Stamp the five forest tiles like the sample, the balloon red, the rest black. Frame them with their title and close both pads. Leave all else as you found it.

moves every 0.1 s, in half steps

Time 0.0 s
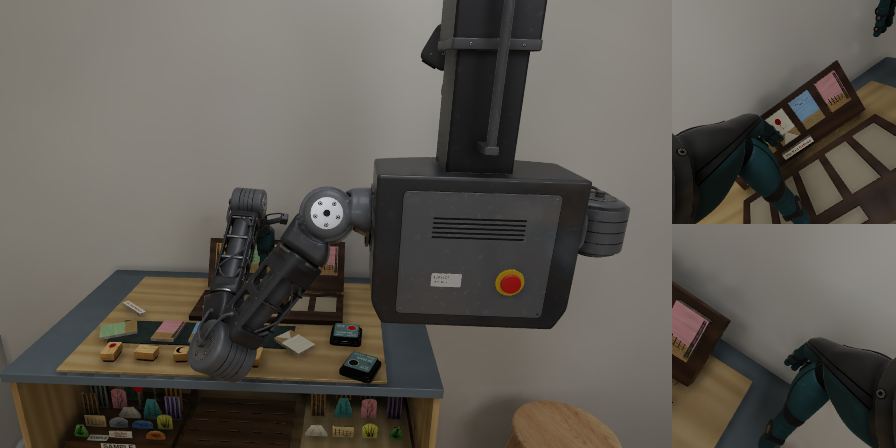C519 R541628563499600500504500600096t515488623i521606624m504606625r487607622e632572537 L456627540500600501495501400096t515512623i521394624m504394625r487393622e448632443

hold
R500498500 L500496500
R500490500e500490500 L500490500e500490500
R500478500e500478500 L500478500e502476500
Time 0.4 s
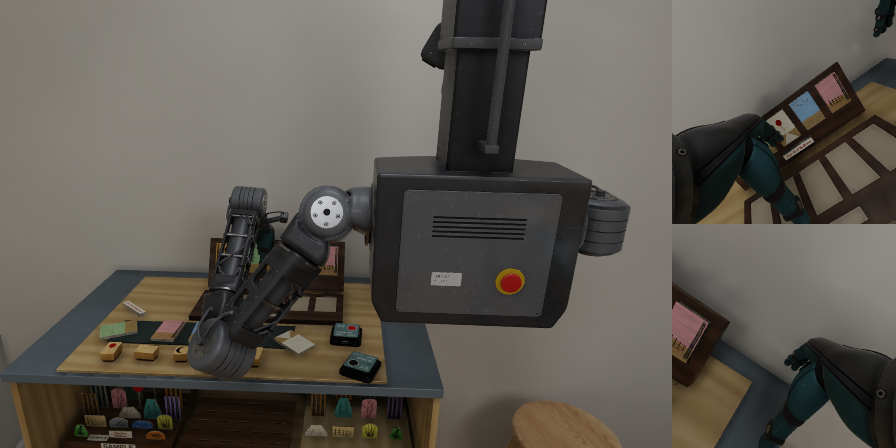C519 R541626563500600500504500600096t515488623i521606624m504606625r487607622e632572537 L456626540500600501495501400096t515512623i521394624m504394625r487393622e448631443

R500466500e500464500 L500466500e502464498
R500458500e500458500 L500458500e500458500
R500448500e500452500 L500450500e497454505
R500446500e500450500 L500446500e495454507
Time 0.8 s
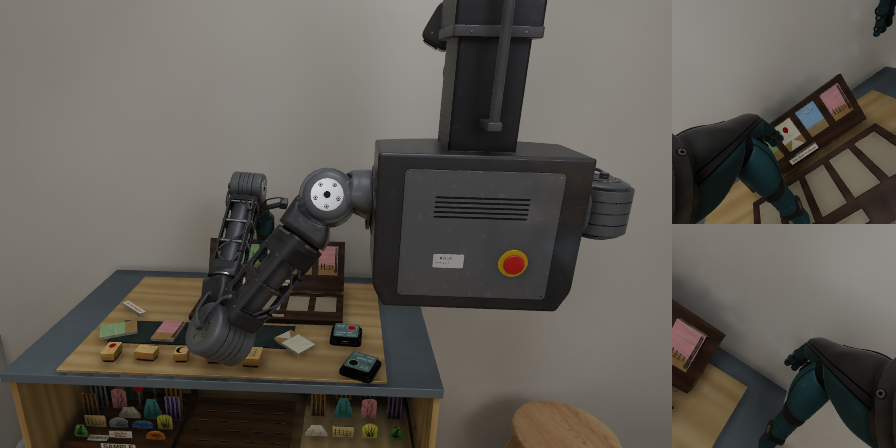C519 R541617563499600500504500600096t515488623i521606624m504606625r487607622e632563537 L456616540500600501495501400096t515512623i521394624m504394625r487393622e448623443

R500452500e500454500 L500450500e497456505
R500456500e500458500 L500456500e498458500
R500456500e500458500 L500458500e500458500
R500456500e500456500 L500456500e500456500
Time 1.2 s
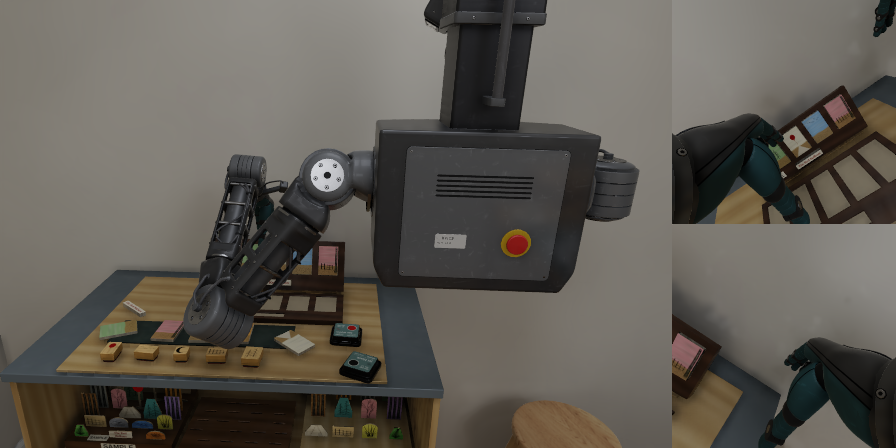C519 R541607563499600500504500600096t515488623i521606624m504606625r487607622e632554537 L456607540500600501495501400096t515512623i521394624m504394625r487393622e447614444

R500458500e500456500 L500458500e502456498
R500458500e500458500 L500458500e500456498
R500460500e500458500 L500460500e502458500
R500458500e500458500 L500458500e500458500
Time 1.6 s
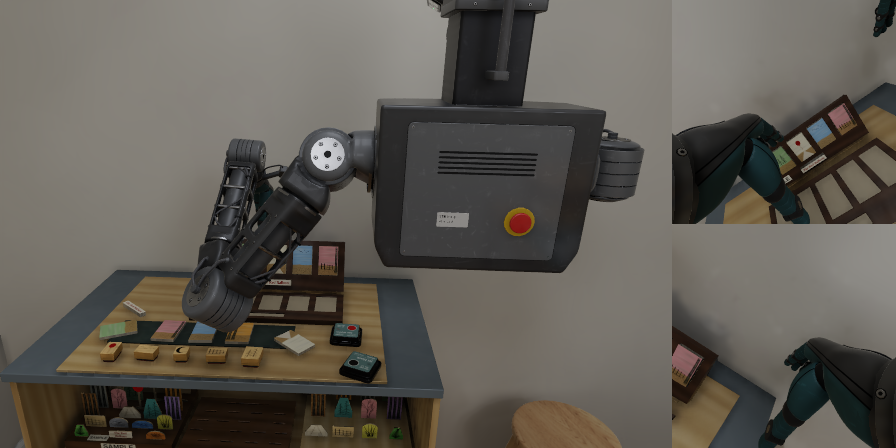C519 R541599563500600500504500600096t515488623i521606624m504606625r487607622e632545537 L456598540500600501495501400096t515512623i521394624m504394625r487393622e447605444

R500456500e500458500 L500456500e500458502
R500456500e500456500 L500456500e498456500
R500456500e500456500 L500458502e500456500
R500458500e500458500 L500460500e502456498
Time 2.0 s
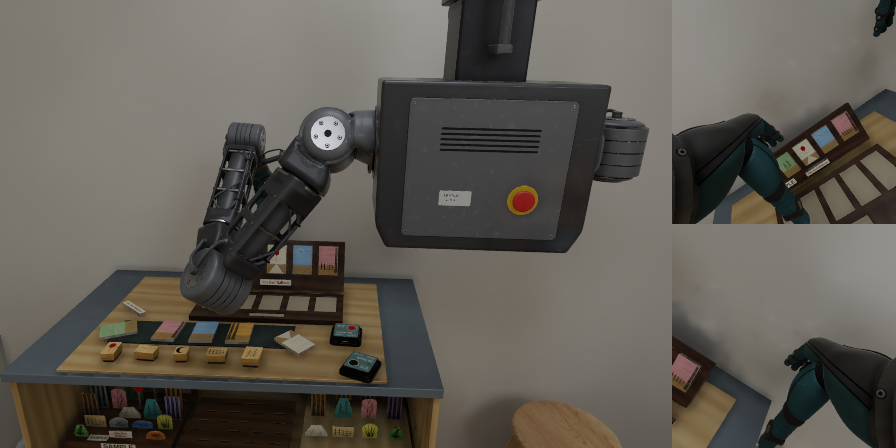C519 R541589563499600500504500600096t515488623i521606624m504606625r487607622e632536537 L456589540500600501495501400096t515512623i521394624m504394625r487393622e447596444

R500458500e500458500 L500458500e502458500
R500458500e500456500 L500456500e500458500
R500458500e500456500 L500458500e500458500
R500460500e500458500 L500460500e500458498
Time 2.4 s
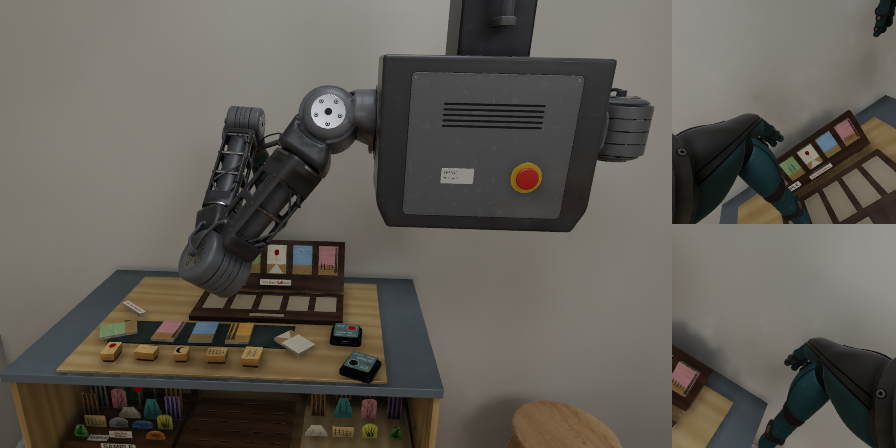C519 R541581563499600500504500600096t515488623i521606624m504606625r487607622e632527537 L456580540500600501495501400096t515512623i521394624m504394625r487393622e447587444

R500464500e500462500 L500464500e503460495
R500472500e498468500 L500472500e507462493
R500484500e498480500 L500484500e505476493
hold
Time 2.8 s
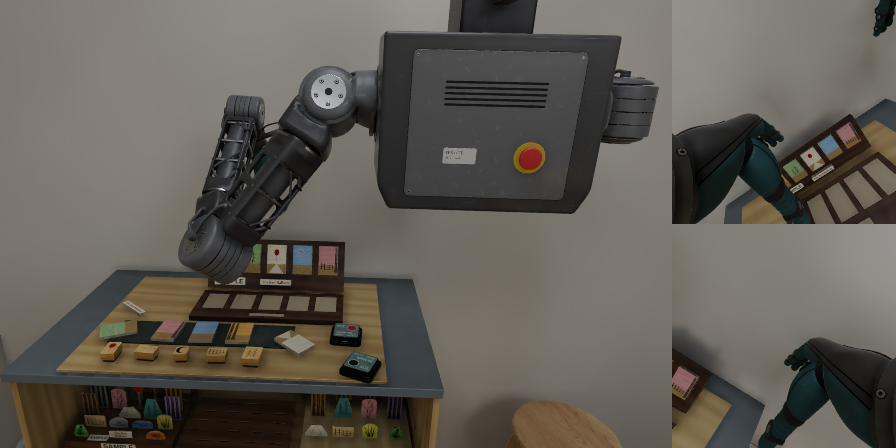C519 R541576563500600500504500600096t515488623i521606624m504606625r487607622e632520537 L456576540500600501495501400096t515512623i521394624m504394625r487393622e448579443

hold
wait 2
R500500500
hold
R497502496498500502500
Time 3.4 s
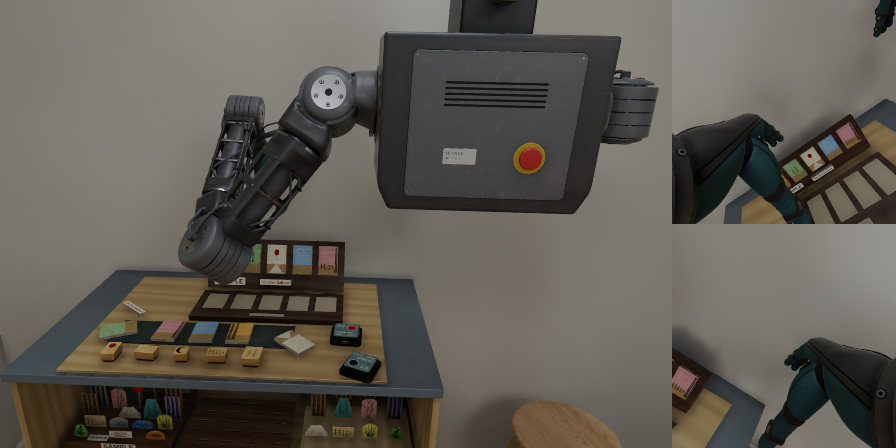C519 R541576563499600500504500600096t515488623i521606624m504606625r487607622e632520537 L456575540500600501495501400096t515512623i521394624m504394625r487393622e448580443

R493504493495502507500
R490510485490504512500e506506499
R485512480484506516500e508504499
R480514473479506523500e512502498 L500500500
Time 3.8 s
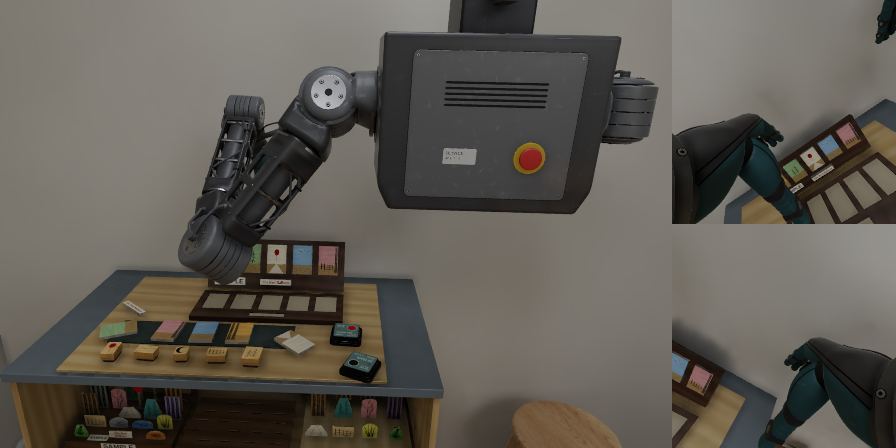C519 R538578559490599492507509599096t515488623i521606624m504606625r487607622e633522537 L456575540500600501495501400096t515512623i521394624m504394625r487393622e448580443

R475516465474510528500e516508498
R472516460468514533500e514518496
R465510453463516536500e516520496
R462506447457520540500e521516495
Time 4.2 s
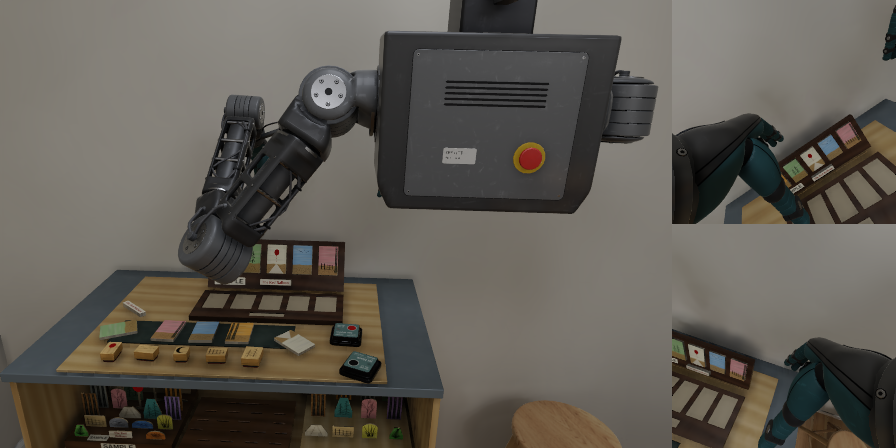C519 R530581550465589472511534593096t515488623i521606624m504606625r487607622e636524536 L456576540500600501495501400096t515512623i521394624m504394625r487393622e448579443

R459498443452526543500e525518494
R457488441446530546500e525522492
R455476442438534547500e525528490
R456462448430540548500e531522490
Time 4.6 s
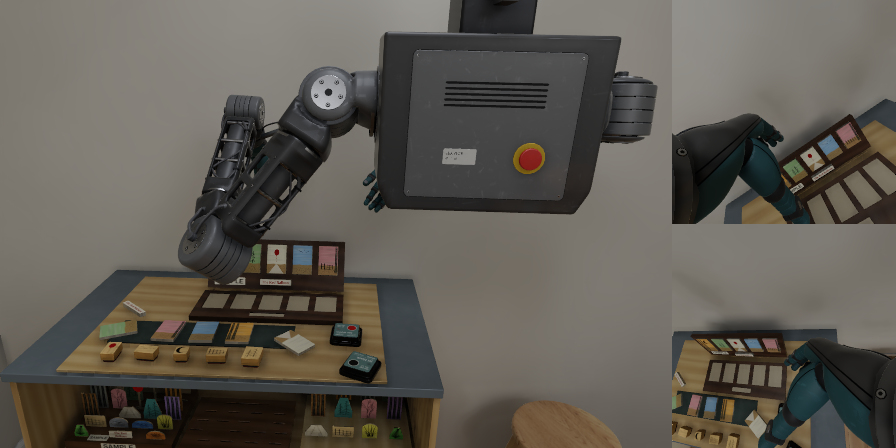C519 R520576537431556454512572569096t515488623i521606624m504606625r487607622e641529535 L456575540500600501495501400096t515512623i521394624m504394625r487393622e448580443

R457450456424544549500e531526488
R461438465418548550500e532530485
R467428481412552549500e534532483
R476422501404554548500e534528483
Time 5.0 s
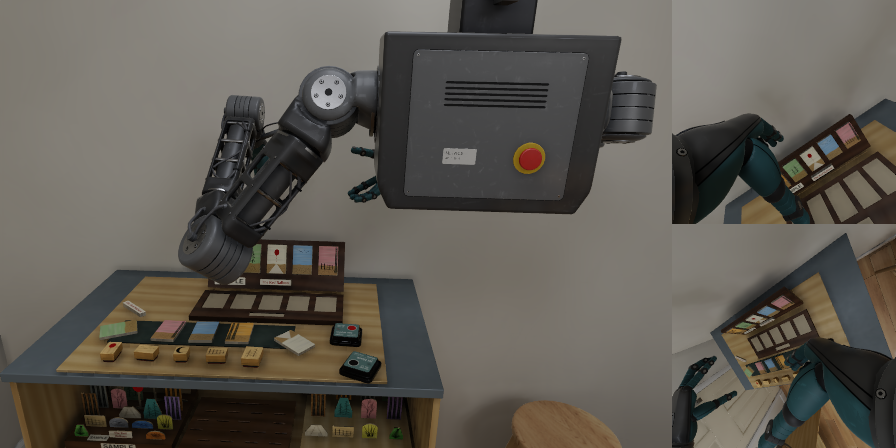C519 R511560532406500467495599514096t515488623i521606624m504606625r487607622e647534532 L456576540500600501495501400096t515512623i521394624m504394625r487393622e448580443

R487418520400556547500e536528481
R497424537404552550500e535542475
R504436542435542556500e528564468
R510458541475534554500e518584459
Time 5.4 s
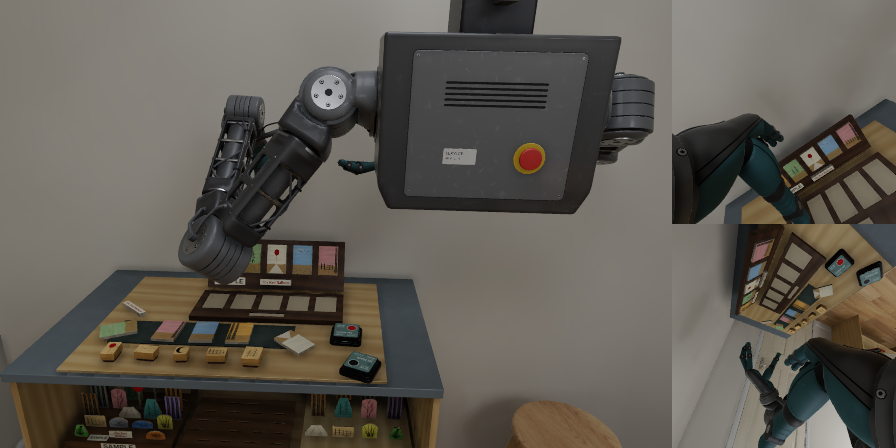C519 R511544541411456511455583468096t515488623i521606624m504606625r487607622e653542527 L456576540500600501495501400096t515512623i521394624m504394625r487393622e448580443

R517474536503532550500e513594452
R523478535505536546500
R525472535477538548500
R525460535439536555500
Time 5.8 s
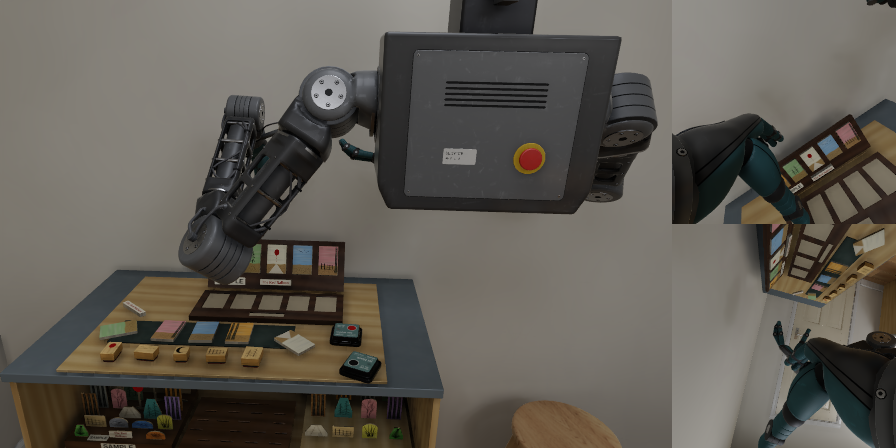C519 R517537550436433537423560477096t515488623i521606624m504606625r487607622e654561517 L456576540500600501495501400096t515512623i521394624m504394625r487393622e448580443

R532464540414532563500e472586443
R545480546405530568500e467582436
R558504550403530569500e465582428
R565524547405530568500e465574422
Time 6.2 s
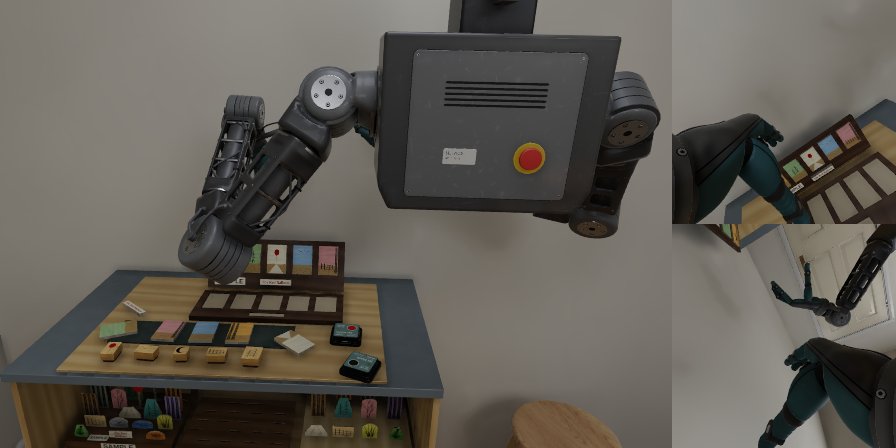C519 R529536561479456587403498476096t515488623i521606624m504606625r487607622e648578504 L456576540500600501495501400096t515512623i521394624m504394625r487393622e448580443

R573546544408532566500e466568420
R576564534410534563500e466560416
R576580523414534563500e467554414
R576590509418536560500e467544414
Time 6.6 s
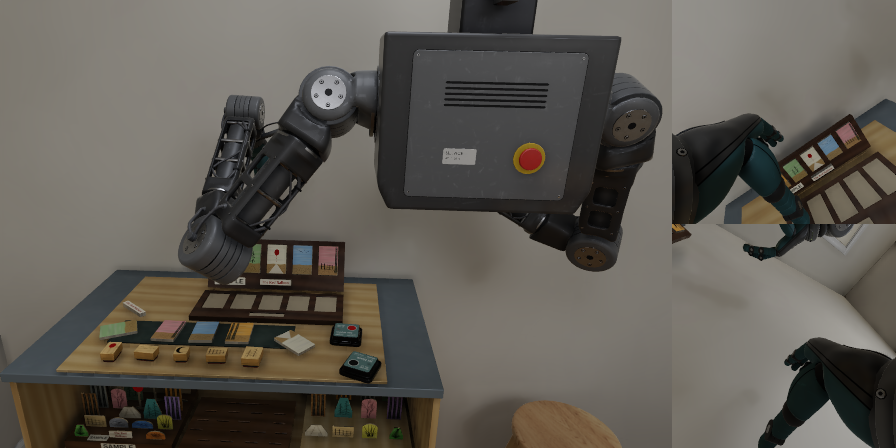C519 R547553568509514599415450515096t515488623i521606624m504606625r487607622e642590488 L456575540500600501495501400096t515512623i521394624m504394625r487393622e448580443

R574598497421538556500e469538413
R568602482425538553500e470530415
R562602471430538548500e470524419
R559600459434540544500e472520421
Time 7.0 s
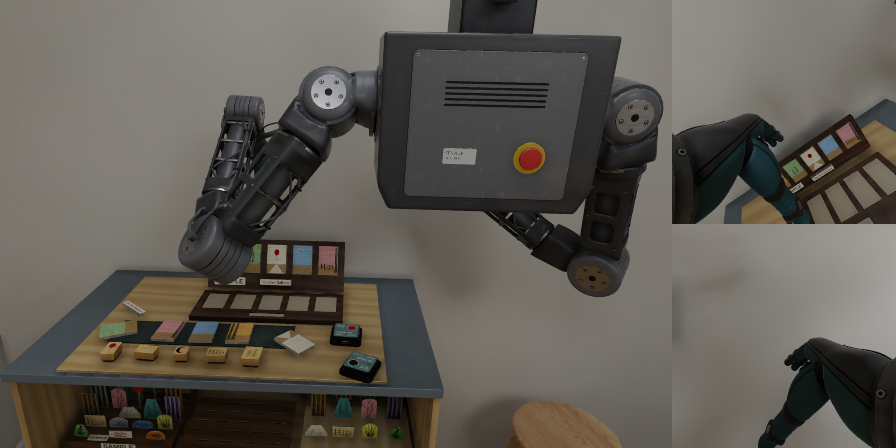C519 R561576563517567573447444564096t515488623i521606624m504606625r487607622e636596470 L456576540500600501495501400096t515512623i521394624m504394625r487393622e448580443

R554594452439540539500e473514425
R547586445444538534500e476508431
R540578442448536530500e479504436
R536570440453534525500e480502442
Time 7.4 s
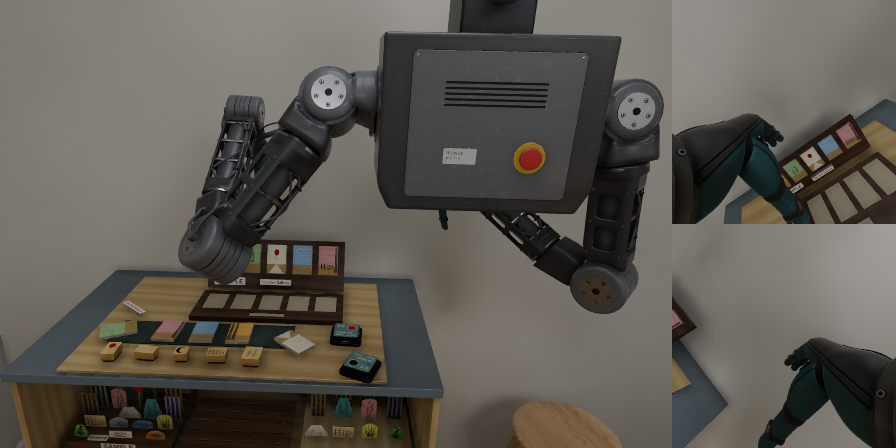C519 R570595550511592536480466592096t515488623i521606624m504606625r487607622e631598456 L456575540500600501495501400096t515512623i521394624m504394625r487393622e448580443

R532560443458530520500e480500448
R527550446462528518500e483498454
R521540448468524515500e484496462
R516532455473520512500e487496467
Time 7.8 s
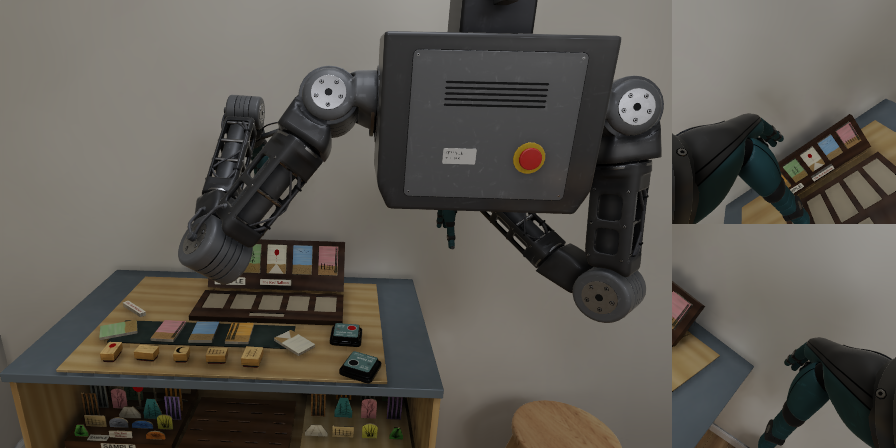C519 R575606537503599511501489599096t515488623i521606624m504606625r487607622e628598446 L456576540500600501495501400096t515512623i521394624m504394625r487393622e448580443

R513526464479516509500e490498473
R510518474483514507500e491498481
R507512481488508504500
R503506490494504501500
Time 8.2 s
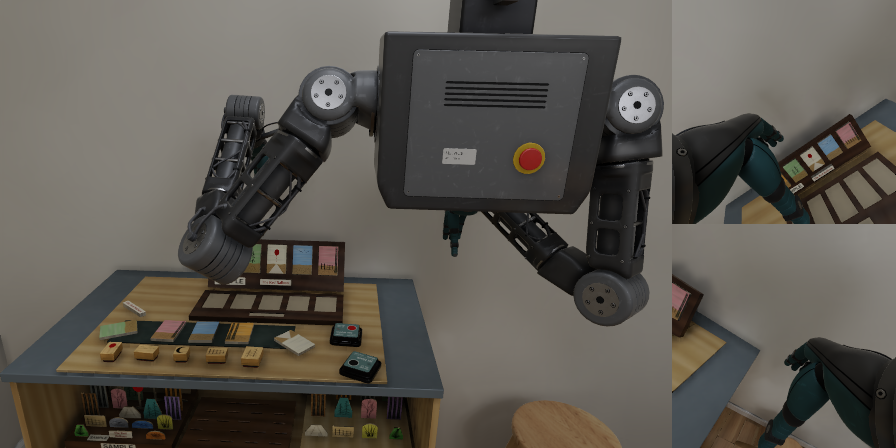C519 R577609532499600500509500600096t515488623i521606624m504606625r487607622e626597441 L456575540500600501495501400096t515512623i521394624m504394625r487393622e448580443

hold
hold
R500500502
hold
B498500500
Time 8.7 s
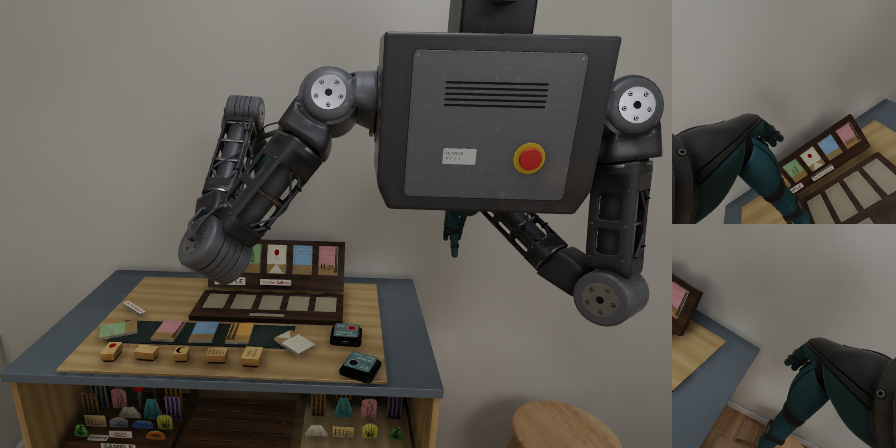C519 R577609532499600500510501600096t515488623i521606624m504606625r487607622e626597441 L456575540500600501495501400096t515512623i521394624m504394625r487393622e448580443

B489500500
B474500500
B459500500
B447499500
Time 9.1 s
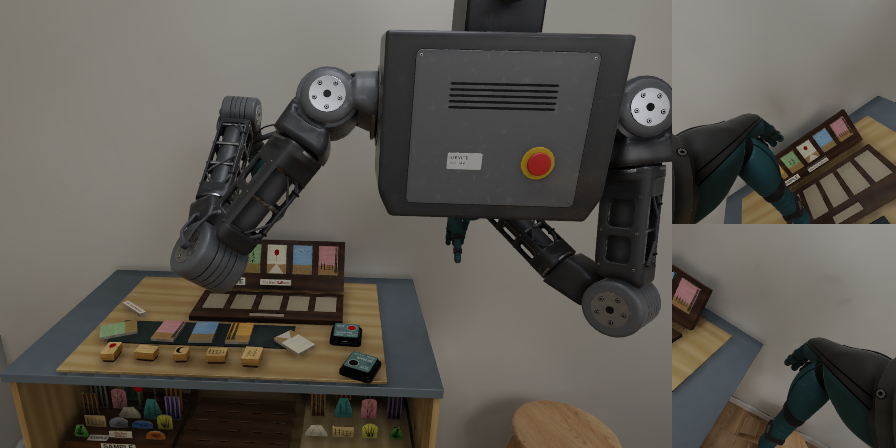C519 R576609520499600500510501600096t515488623i521606624m504606625r487607622e625597432 L455575528500600501495501400096t515512623i521394624m504394625r487393622e447580434

B440499500
R502500498 B438500501
B441500501
B448499500
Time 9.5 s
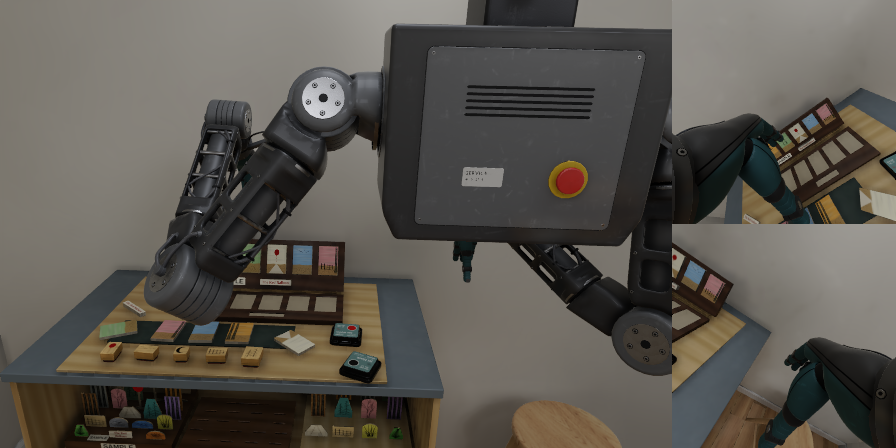C519 R575609497499600499510501600096t515488623i521606624m504606625r487607622e625597407 L454575505500600500495500400096t515512623i521394624m504394625r487393622e446580408

B460499500
B474500500
B489500500
hold
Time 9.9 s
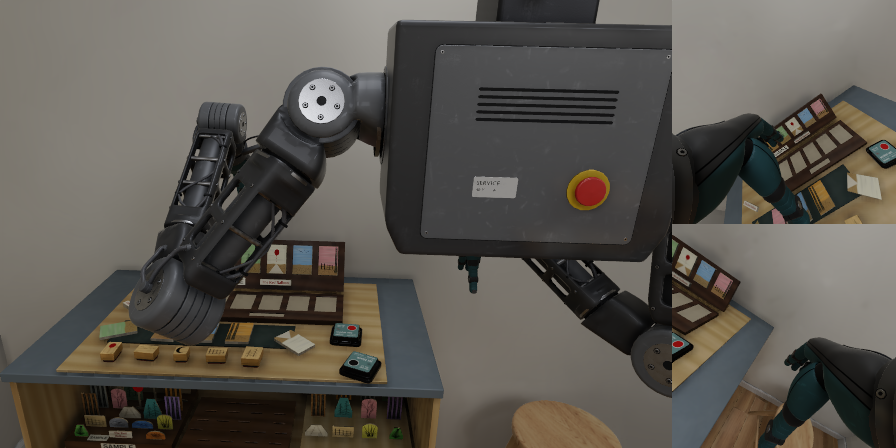C519 R575609485499600500510500600096t515488623i521606624m504606625r487607622e624597394 L454576493500600501495501400096t515512623i521394624m504394625r487393622e446580396

hold
hold
hold
hold
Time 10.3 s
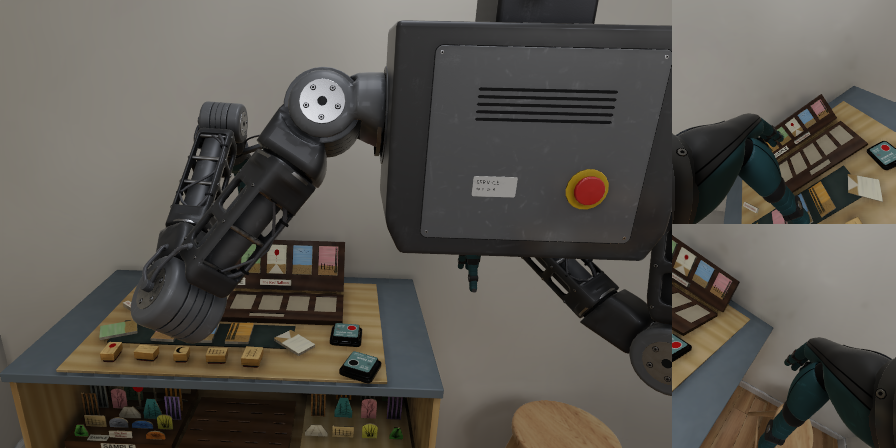C519 R575609486499600500510500600096t515488623i521606624m504606625r487607622e624597395 L454576494500600501495501400096t515512623i521394624m504394625r487393622e446580397

hold
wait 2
Ri501500500r500492501
Ri502500500m501500500r500462496
Ri502500500m502500500r502437471
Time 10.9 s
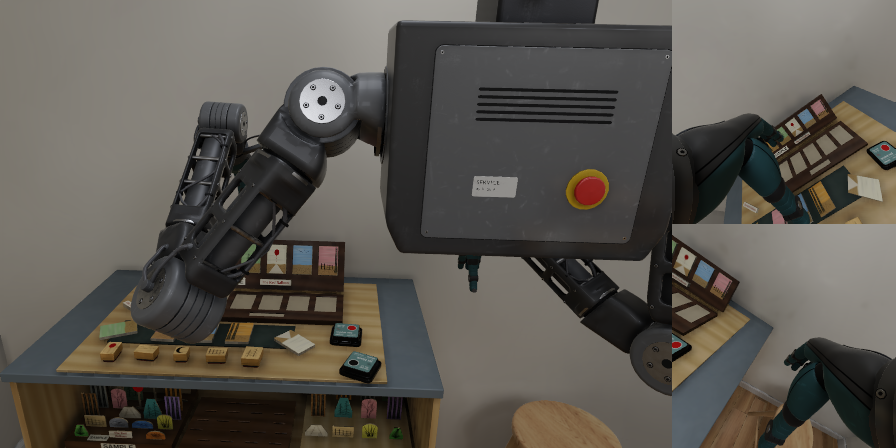C519 R575609486499600500510500600096t515488623i522605624m504606625r487593623e624597395 L454575493500600501495501400096t515512623i521394624m504394625r487393622e446580396

Rm502500500r502446450
Rr503473454
Rr501495473
hold
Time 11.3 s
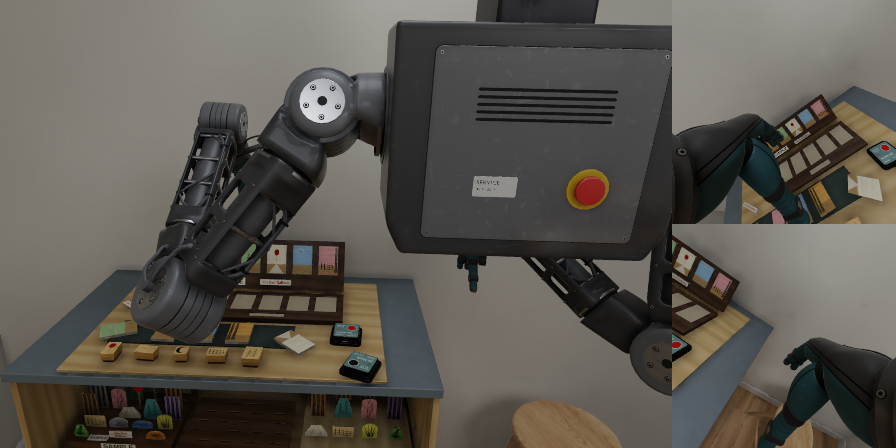C519 R575609486499600500510500600096t515488623i523606624m506606625r490540571e624597395 L454575493500600501495501400096t515512623i521394624m504394625r487393622e446580396

Rr500501495
Lt505497501i500497499m500499500
Lt534476501i501487494m500492499r500497499
Lt557446489i503478488m500478495r499488496
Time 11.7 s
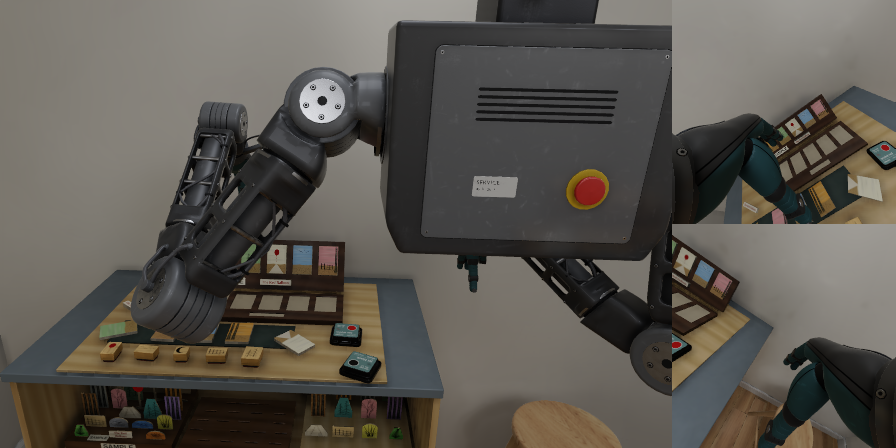C519 R575609486499600500510500600096t515488623i523606624m506606625r490541566e624597395 L454575493500600501495501400096t525507625i521390623m504392625r487393621e446580396

Lt553420469i505468477m500465486r497476488
Lt515412454i504475479m500468484r496473484
Lt485434461i503485486m500480486r497481487
Lm501490491r498488490
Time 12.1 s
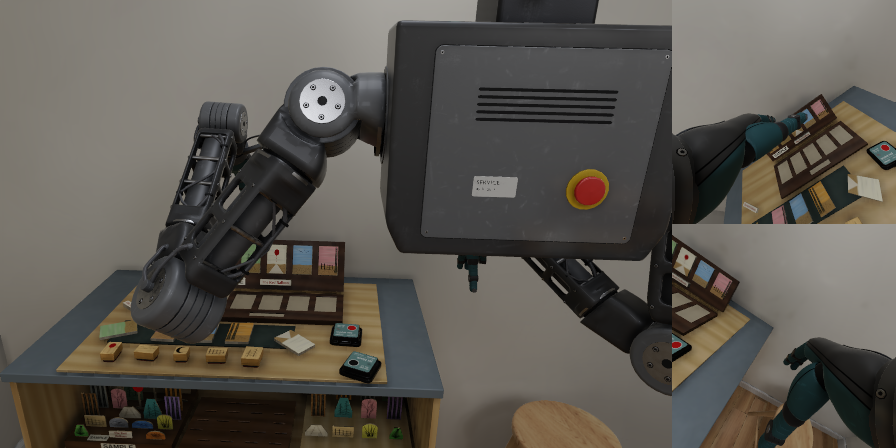C519 R575609486499600500510500600096t515488623i523606624m506606625r490541566e624597395 L454575493500600501495501400038t572410582i526361602m504354609r484364606e446580396

Lt489491495i499501501m500496496
Lt496505505i493522517m500520513r500506505
Lt494520512i490555527m499569518r502545519
Lt484533511i493577520m501599485r505588501
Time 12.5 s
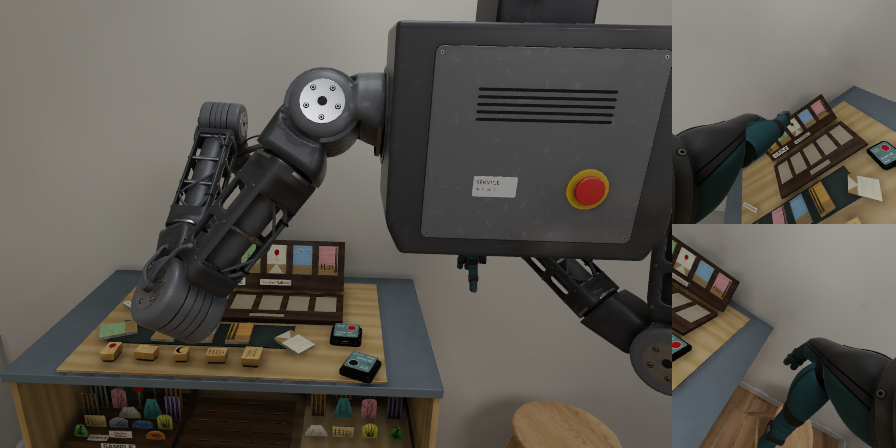C519 R575609486499600500510500600096t515488623i523606624m506606625r490541566e624597395 L454575494500600501495501400010t557406583i519385620m504377622r484373612e446580396

Lt472542502i498565505m502579458r506586463
Lt472536494m502537456r505552446
Lt480524494i501514497m501508479
Lt489513497i500505499m501502493
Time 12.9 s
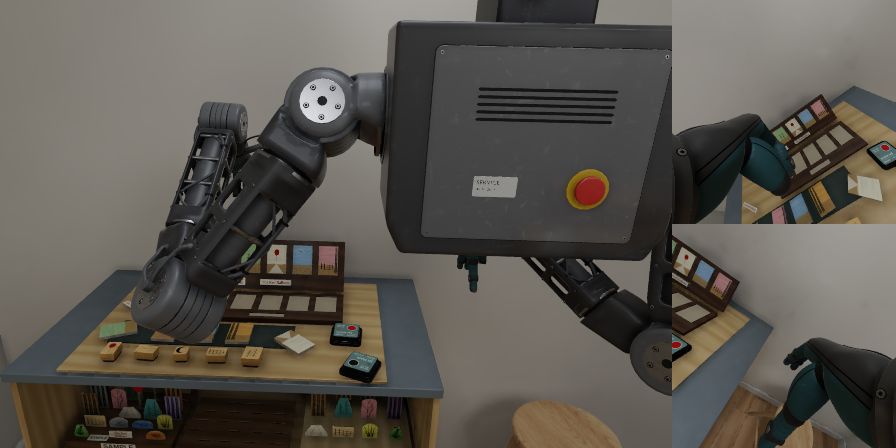C519 R575609486499600500510500600096t515488623i523606624m506606625r490541566e624597395 L454575493500600501495501400000t527451584i517448626m506456579r490459569e446580396

Lt495505497i500505499m500500495
Re516502514 Lt497502498i500502499m500500496r500500499
Re544502538 Li500501500
Re565500559 Lt499500499
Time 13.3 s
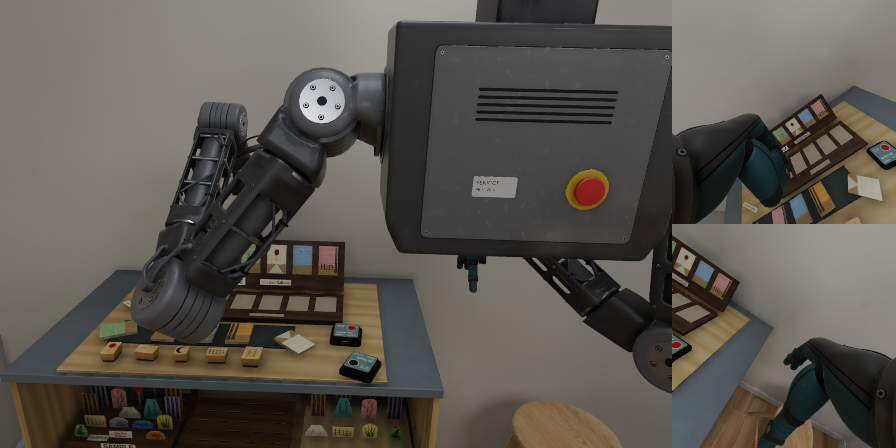C519 R575609485499600500510500600096t515488623i523606624m506606625r490541566e628598398 L454576493500600501495501400000t521456581i517453624m506456574r490460566e446580396

R502500500e570494567
Re567490569
R502502500e563484570
Re557480571
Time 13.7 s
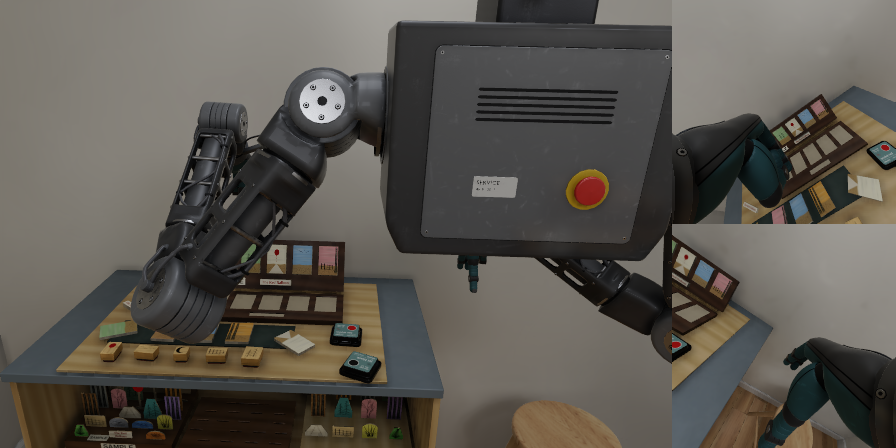C519 R575609486499600500510500600096t515488623i523606624m506606625r490541566e642596412 L454576493500600501495501400000t521456581i517452625m506457574r490460566e446580396

Re552476569
Re548472568
R502500500e544468568
Re540466567
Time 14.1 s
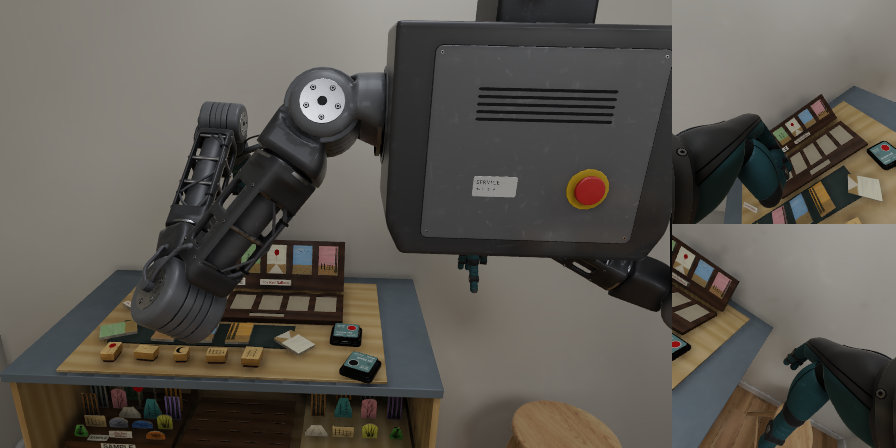C519 R575609486499600500510500600096t515488623i523606624m506606625r490541566e653590426 L454575493500600501495501400000t521456581i517452625m506457574r490460566e446580396

Re536464566
R500500500e529460564
Re527458563
R502502500e523454561
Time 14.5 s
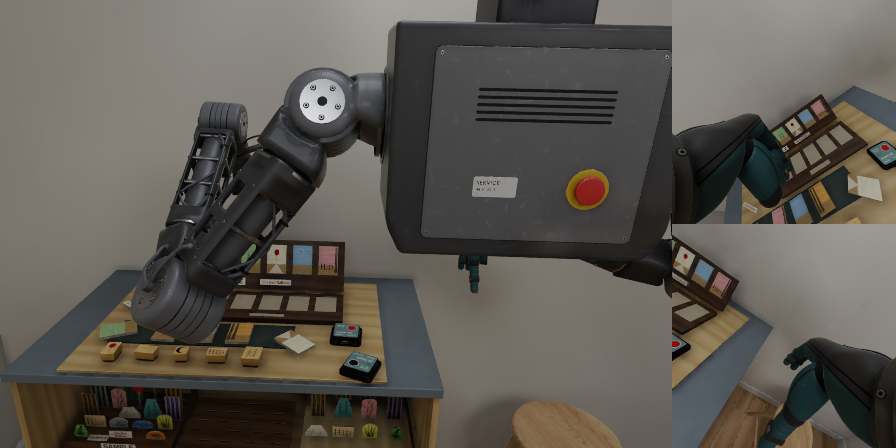C519 R575609486499600500509500600096t515488623i523606624m506606625r490541566e660582439 L454575493500600501495501400000t521456581i517452625m506457574r490460566e446580396

Re521454560
Re514454559
Re512450557
R500500500498500498500e512440567
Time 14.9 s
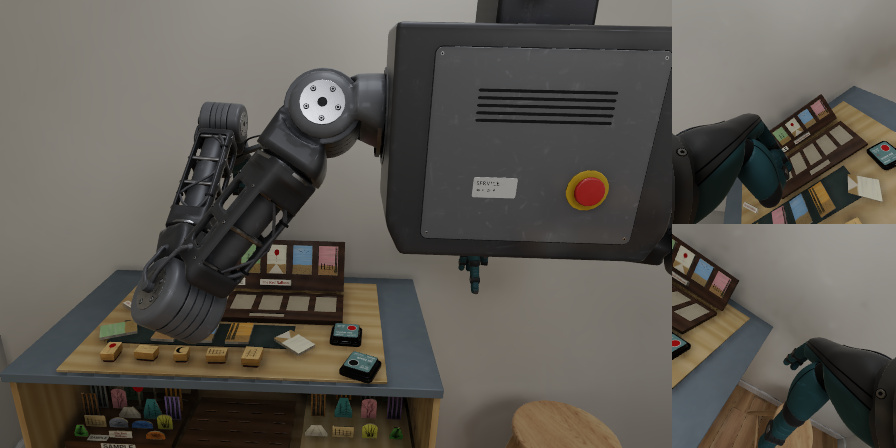C519 R575610485498600500509500600096t515488623i523606624m506606625r490541566e664574450 L454576493500600501495501400000t521456581i517452625m506457574r490460566e446580397

R505498505500502498500e507438566
R496504499t500511501i500486501m500488500e496464543 L502506500502502500500
R483510492500502500500e483490525 L506518499504506497500
R464524489500506500500t500509501i501492500m500488500e459522512 L516538500509512495500
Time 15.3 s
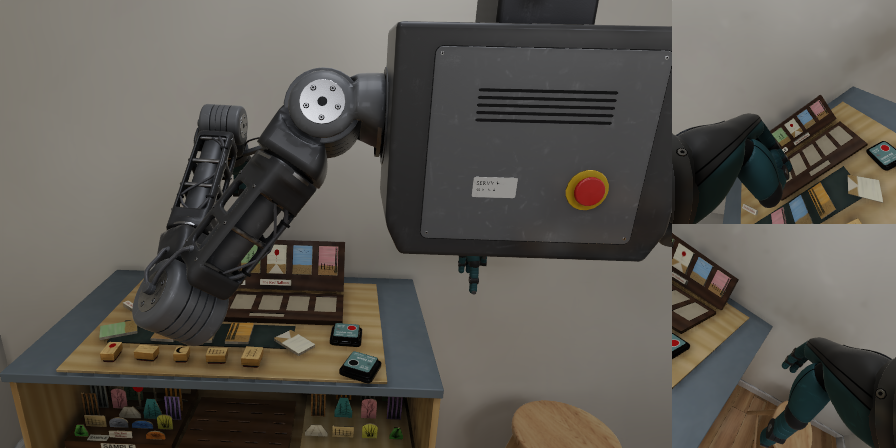C519 R574610485499600500510500599084t515496624i523594626m506597625r490541566e663566460 L455577494501600502494502400000t521456581i517452625m506457574r490460566e448580395

R443542482500510500500t500505500i501497500m500495500e433542510 L526562498515518490500
R426556476500514500500t500504500i500498500m500499500e410554507 L534580499520524487500
R415560472502516500500t500513501i499493501m500495500r500500498e399556500 L538590501522528485500
R411562472502516500500t500505500i500498500m500497500r500499500e394552491 L540596496524530482500
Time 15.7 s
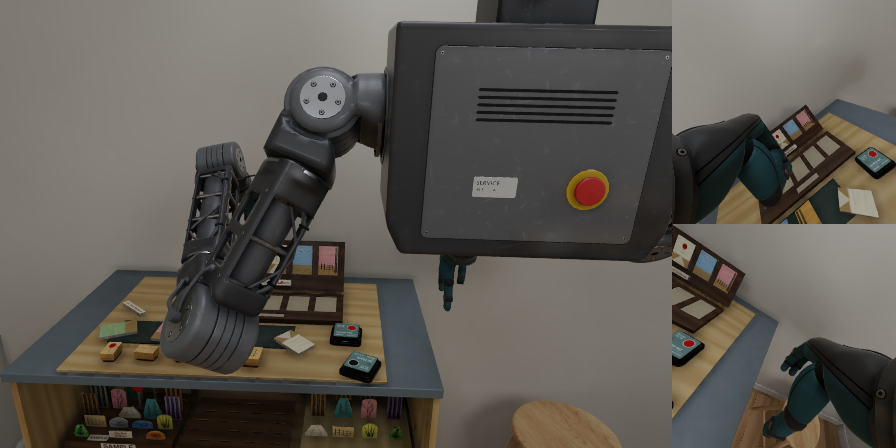C519 R560621481499600500520500598072t515504625i523590626m506592625r490541565e646576461 L462592494511599513478515404000t521456581i517452625m506457574r490460566e461584384

R409564473500516500500t500499500i500501500m500499500r500500501e394546483 L543598490523528480500
R411564472500516500500r500500501e396542477 L547598479521528479500
R411564472502516500500i500502500e397536472 L550596471519528479500e524482456
R411562472502516502500e398528466 L551594458517526479500e510478458
